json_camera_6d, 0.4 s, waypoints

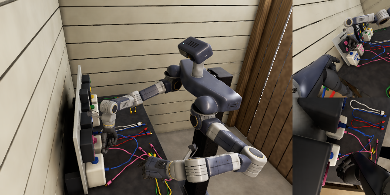R -220 276 1062, -14 95 -28, 8 30 95, 0, tips 15 41 124, 24 50 125, 6 50 125, -10 41 61, -21 40 55. L 20 304 825, -22 67 71, 87 47 -17, 67, tips 16 7 125, 16 -106 124, 6 -43 73, -10 -40 66, -21 -39 59. Base. Camera 1014, 2 -86 -51
{"right": {"position": [-0.220, 0.276, 1.062], "rotation": [-0.987, -0.113, 0.116, 0.077, 0.297, 0.952], "gripper": 0.000, "thumb": [0.015, 0.041, 0.124], "index": [0.024, 0.050, 0.125], "middle": [0.006, 0.050, 0.125], "ring": [-0.010, 0.041, 0.061], "little": [-0.021, 0.040, 0.055]}, "left": {"position": [0.020, 0.304, 0.825], "rotation": [0.444, -0.579, 0.684, 0.868, 0.468, -0.166], "gripper": 0.067, "thumb": [0.016, 0.007, 0.125], "index": [0.016, -0.106, 0.124], "middle": [0.006, -0.043, 0.073], "ring": [-0.010, -0.040, 0.066], "little": [-0.021, -0.039, 0.059]}, "base": [0.000, 0.000, 0.000]}

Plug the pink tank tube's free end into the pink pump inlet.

{"right": {"position": [-0.214, 0.273, 1.064], "rotation": [-0.990, -0.102, 0.102, 0.068, 0.291, 0.954], "gripper": 0.000, "thumb": [0.015, 0.045, 0.123], "index": [0.024, 0.048, 0.124], "middle": [0.006, 0.048, 0.124], "ring": [-0.010, 0.041, 0.060], "little": [-0.020, 0.040, 0.055]}, "left": {"position": [0.019, 0.305, 0.824], "rotation": [0.444, -0.579, 0.684, 0.868, 0.468, -0.166], "gripper": 0.070, "thumb": [0.015, 0.011, 0.124], "index": [0.015, -0.106, 0.124], "middle": [0.006, -0.043, 0.074], "ring": [-0.010, -0.040, 0.065], "little": [-0.021, -0.040, 0.060]}, "base": [0.000, 0.000, 0.000]}
